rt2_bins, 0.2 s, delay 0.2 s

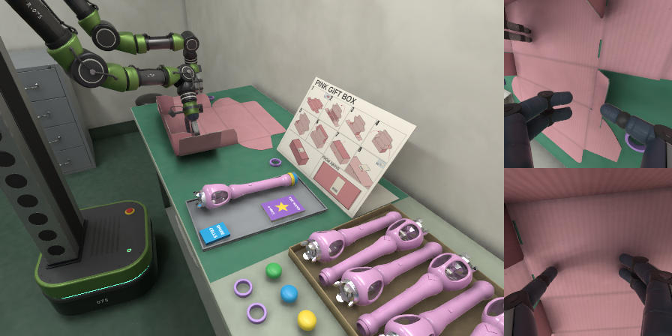R 515 -74 18, 0 1 -100, -9 100 1, 89, tips 0 -54 146, 12 52 147, -12 53 147. L 587 240 70, 5 -51 -86, -8 86 -51, 35, tips 0 24 127, 12 -28 130, -12 -28 131. Base. Camera 415 -1163 628, 25 77 -58, 95 -30 0

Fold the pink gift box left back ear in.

0 128 128 128 128 128 128 64 128 128 128 128 128 128 128 128 128 126 147 91 145 131 128 177 128 131 128 128 128 128 128 128 128 128 128 128
